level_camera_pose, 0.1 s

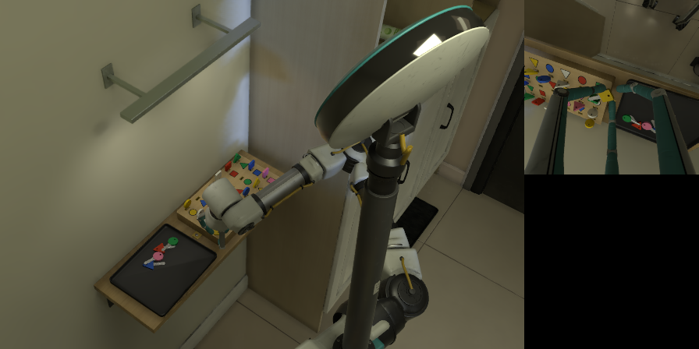R -79 1436 1058, -5 95 31, -78 15 -60, 27, tips 0 -19 200, 15 9 199, -19 13 200. Base. Camera 1514, 2 74 67, 100 -3 0
R480859514495595531422515440027t500500500i500500500m500500500 B500500500

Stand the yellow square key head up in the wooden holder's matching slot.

R482868516495595531421516440012t500502500m502496499
